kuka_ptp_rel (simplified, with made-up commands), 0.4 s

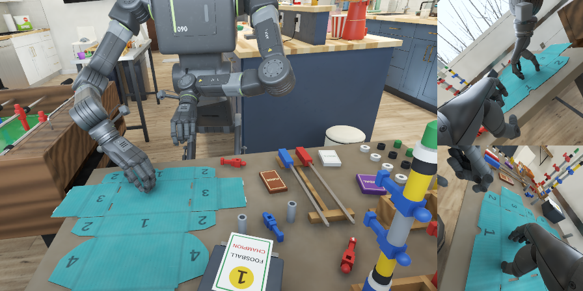R joints 37 27 -44 80 67 -64 -45, 487 -113 18, 0 0 -100, 33 94 0, 56, tips 12 19 125, 20 88 126, 4 91 125, -12 95 122, -27 93 108. L joints 52 13 -109 113 -12 -103 107, 347 -25 51, 38 0 -93, -93 0 -38, 28, tips 16 -17 107, 16 -77 107, 6 -43 74, -10 -40 66, -21 -39 60. Torso joints 331. Base. Camera 1056 201 450, -87 -12 -48, -11 99 -5

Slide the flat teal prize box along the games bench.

R: PTP_REL {A1 0.54, A2 0.41, A3 0.19, A4 1.32, A5 -0.29, A6 -0.87, A7 1.55}
R: GRIP(73.8)
R: SET_thumb({thumb_x 0.3, thumb_y -4.0, thumb_z -0.9})
R: SET_index({index_x 0.1, index_y 2.2, index_z -1.0})
R: SET_middle({middle_x -0.1, middle_y 1.0, middle_z 0.0})
R: SET_ring({ring_x 0.0, ring_y -1.8, ring_z 0.0})
R: SET_little({little_x 0.2, little_y -1.6, little_z 1.0})
L: PTP_REL {A1 1.35, A2 2.36, A3 3.09, A4 0.18, A5 3.91, A6 2.95, A7 -1.20}
L: GRIP(36.1)
L: SET_thumb({thumb_x -1.1, thumb_y 7.3, thumb_z 8.5})
L: SET_index({index_x -0.9, index_y -7.9, index_z 9.5})
